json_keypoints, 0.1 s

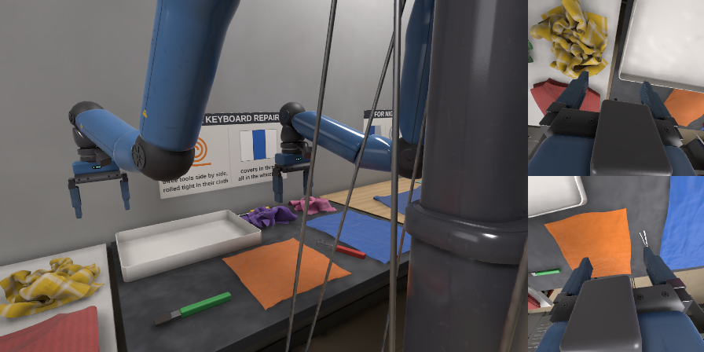R 379 -99 173, 0 0 -100, 0 -100 0, 94. L 533 377 186, 0 0 -100, 0 -100 0, 94. Base. Camera -253 369 388, 85 -50 -20, -51 -86 -4
{"right": {"points": [378.8, -98.7, 292.6, 378.6, -41.7, 172.6, 378.5, -155.7, 172.6]}, "left": {"points": [533.3, 377.5, 305.6, 533.0, 320.3, 185.7, 533.0, 434.3, 185.5]}, "base": [0.0, 0.0, 0.000]}

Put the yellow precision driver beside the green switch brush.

{"right": {"points": [377.0, -100.0, 293.1, 377.1, -42.8, 173.2, 377.0, -156.8, 173.0]}, "left": {"points": [531.3, 376.0, 307.1, 531.3, 319.0, 187.1, 531.3, 433.0, 187.1]}, "base": [-0.4, -0.1, 0.000]}
